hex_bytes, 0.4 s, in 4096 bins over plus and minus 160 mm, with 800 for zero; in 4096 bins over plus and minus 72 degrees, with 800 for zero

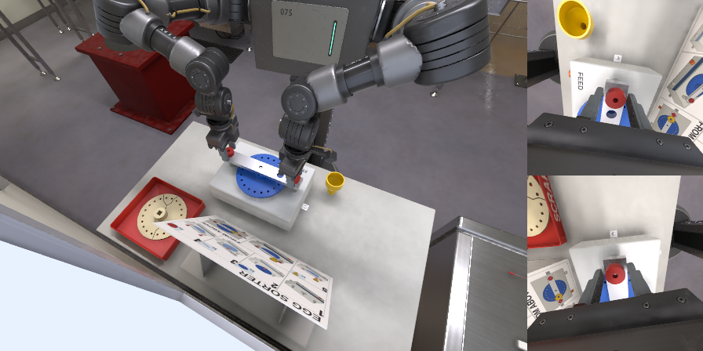R -149 626 500, 0 100 0, 35 0 94, 42. L 55 627 394, 0 100 0, -52 0 -86, 42. Base. Camera 787, -5 84 54, 100 6 0

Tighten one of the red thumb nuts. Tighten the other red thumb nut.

8067FC7FD8018042509D17FF8058068008012479DD800800800
